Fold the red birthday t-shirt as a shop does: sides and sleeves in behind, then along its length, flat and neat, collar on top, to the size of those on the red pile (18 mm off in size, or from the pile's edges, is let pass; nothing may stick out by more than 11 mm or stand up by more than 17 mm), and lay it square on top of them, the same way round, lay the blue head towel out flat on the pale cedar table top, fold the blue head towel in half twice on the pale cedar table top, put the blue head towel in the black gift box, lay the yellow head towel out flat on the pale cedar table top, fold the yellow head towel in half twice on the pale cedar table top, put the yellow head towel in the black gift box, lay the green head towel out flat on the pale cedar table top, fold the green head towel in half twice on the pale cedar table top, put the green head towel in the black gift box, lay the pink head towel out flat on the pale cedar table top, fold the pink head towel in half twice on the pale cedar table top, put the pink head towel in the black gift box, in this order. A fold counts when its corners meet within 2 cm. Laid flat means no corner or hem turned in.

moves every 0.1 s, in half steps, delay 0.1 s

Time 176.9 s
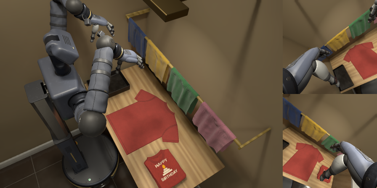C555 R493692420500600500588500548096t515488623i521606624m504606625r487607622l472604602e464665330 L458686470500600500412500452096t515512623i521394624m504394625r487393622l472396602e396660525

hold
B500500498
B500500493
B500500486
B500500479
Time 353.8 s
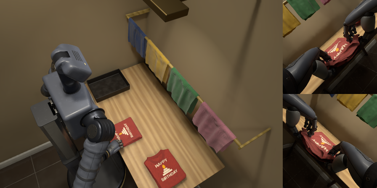C555 R472862391530589534559455567022t515528624i521564625m504565625r487561622l472563609e437780297 L456862423545589507412546487024t515473623i521435626m504434625r488439622l472438609e357791460

Rr500498500 Lm500501500l500501500
Rl501499500 Lt500499500i500501499m500502500r500501500
hold
R502500501501500498500t500499500i500502501m500501500r500503500l500503500 L500498500499500497500t500501500i500499500m500500501r500497500l500497500
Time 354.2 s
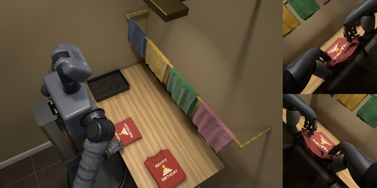C555 R472862391530589534559455567020t515528624i520563625m504564625r487559622l473561609e438780297 L456862423545589507412546487023t515474624i521436625m504435625r488440622l472439609e357791460

R502500501502502496500i500503501m500502500r500507500l500506500 Lt500499500i500497500m500498500r500494500l500494500
R502500501504502497500t500498500i500503500m500503500r500508500l500508500 L502500501500500496500t499500500m500497500r500492500l500492500
R500500500504500497500t500501500i501500500m499500500r500503500l500503500 Lt500498500i500501500m500501500r500499500l500499500
R500500500504500497500m500499500 L501500503500500496500t500492499i500504500m500504500r500505500l500505500
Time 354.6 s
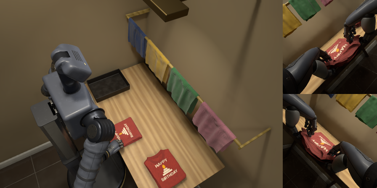C555 R473862392532588536559452565024t515527624i521566625m504566625r487566622l473568609e439780297 L456862423547588507413548487025t515474624i521434625m504433625r488434622l472432609e358791461

R502500501504500497500t500506499i500497499r500494500l500494500 L499500502501500494500t501486497i500508499m500505499
R502500501504500495500t501511497i499494498m500497499 L499500502t502483495i500509498m500506498r500505500l500505500
R502498501504500495500t501516495i499491497m500496498 L502498501502500496500t501487496i500508498m500505499r500503500l500503500
R500500500504500497500t501513496 L502498501502500496500m500504499r500503500
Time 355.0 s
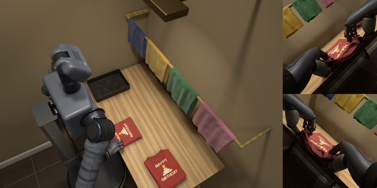C555 R473862392534586538557449564013t516535623i521562624m504564625r487561622l472563609e440781297 L456862423550586507415551487007t516461622i521440624m504439624r488440622l472439609e358791461

R500500500504500497500i500495499 L500500500500500496500t501493498i500506498m500503499l501502500
R500500500504500497500m500498500r500499500l500499500 L500500500500500496500t501492497i500507498m500504499r500502500l501502500
R502500501502500496500t501507498 L499500502500500496500r500502500
Ri500495499m500497500r500498500l500499500 Lt501492497
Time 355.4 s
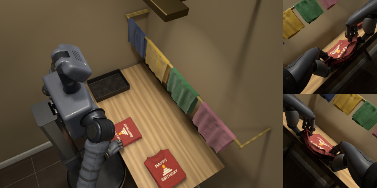C555 R473862392536584540556446563007t516539621i521560624m504562624r487560622l472562609e442781297 L456861423553584507416553488005t516460622i521441625m504441624r488443622l473441609e359792462

R500500500t501508498i500494499l500499500 Lt501491497i499507498l500501500
Rm500497499r500498500l500498500 Lm500504499r500501500
Rt501509497i500493498m500497499 Li499508498l500501500
Rm500496499r500498500l500498500 Lr500501500l500501500
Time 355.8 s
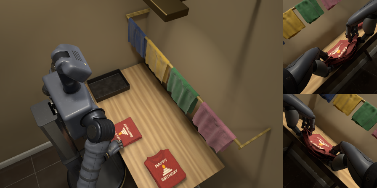C555 R473862392537584540556446563006t516539622i521560625m504561624r487558622l472560609e442782297 L456861423554584507417554487004t516461622i521441625m504441625r488445622l473442609e359792462

Rt501510497i500493498 Lt501490497m500504499r500501500l500502500
Li500508497r500501500
Ri499492498l500499500 Lm500505498r500501500
Rm501496499r500499500 Lt501489496i500509497r500501500l500501500
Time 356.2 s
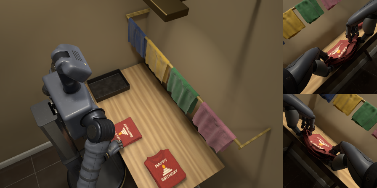C555 R473862392536584540556446563006t516540623i521560625m504561625r487557622l472558609e442782297 L456861423554584507417554487004t516461622i521441625m504442625r488446622l473444609e359792462

Rt500511496r500498500l500499500
Rm500495499
Ri500491497l500499500
hold
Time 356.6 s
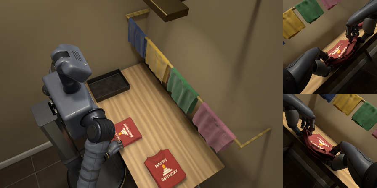C555 R473862392536584540556446563005t516539623i521560625m504560625r487555622l472557609e442782297 L456861423554584507417554487004t516461622i521441625m504442625r488447622l473445609e359792462

Rt501512496
Rr500499499
Rl500499500
Ri499491497m501495498
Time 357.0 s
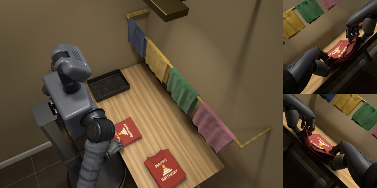C555 R473862392536584540556446563005t516539623i521559625m504560625r487555621l472557609e442782297 L456861423554584507417554487004t516461622i521441625m504442625r488447622l473445609e359792462

Rr500499500
hold
R500496500 L502498501
R502490501 L502492501
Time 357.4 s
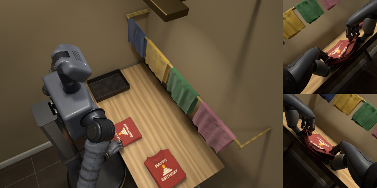C555 R473861392536584540556446563005t516539623i521559625m504559625r487554622l472556609e442781297 L457861423554584507417554487004t516461622i521441625m504442625r488447622l473445609e359792462

R504482502 L504482502503500499500
R507474503502500501500 L505474503
R509466504 L510468507
R512462508e497486488 L514462509
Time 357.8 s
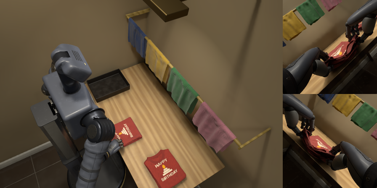C555 R475856393536584541556446562005t516539623i521559625m504559625r487554622l472556609e441779295 L458856424554584508417554488004t516461622i521442625m504442625r488447622l473445609e357791463

R515458509t500513495 L516458508
R520458509i500490497 L520458509
R522460510 L521460512
R525460512 L523462513
